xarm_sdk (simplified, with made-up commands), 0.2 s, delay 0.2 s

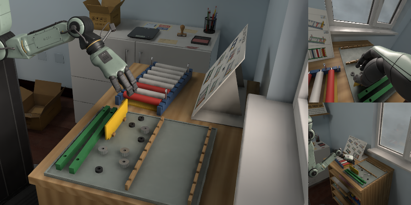R 529 131 126, 23 34 -91, 89 -46 5, 25, tips 20 33 149, 31 77 150, 8 77 150, -13 49 80. Base. Camera 1153 -718 668, -45 74 -49, 84 54 4
arm.set_servo_cartesian([528.6, 131.4, 125.6, 176.8, -24.2, 64.1])
arm.set_gripper_position(182)
arm.move_thumb(19.7, 33.5, 148.7)
arm.move_index(30.8, 77.1, 149.9)
arm.move_middle(7.9, 77.4, 149.7)
arm.move_ring(-13.4, 48.6, 79.7)
base.move(0.0, 0.0, 0.0)

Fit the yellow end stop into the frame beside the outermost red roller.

arm.set_servo_cartesian([532.8, 101.9, 123.6, 176.1, -23.4, 78.8])
arm.set_gripper_position(94)
arm.move_thumb(20.8, 43.9, 146.7)
arm.move_index(30.2, 72.2, 149.3)
arm.move_middle(7.9, 72.8, 148.2)
arm.move_ring(-13.4, 48.3, 76.7)
